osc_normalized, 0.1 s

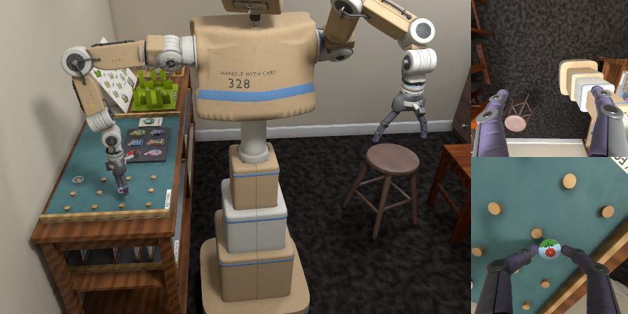R 92 -512 56, 0 -1 -100, 89 46 0, 33, tips 0 -25 146, 0 25 146. L 359 387 385, 0 0 -100, 0 -100 0, 126, tips 0 75 146, 0 -74 147. Base. Camera 1364 -204 1070, -81 8 -58, 11 99 -1

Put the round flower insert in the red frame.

[-0.181, 0.007, 0.015, 0.010, -0.007, -0.154, 0.51, 0.000, 0.000, 0.000, 0.000, 0.000, 0.000, 0.000, 0.000, 0.000, 0.000, 0.000, 0.000, -1.00, 0.000, 0.000, 0.000, 0.000, 0.000, 0.000, 0.000, 0.000, 0.000]
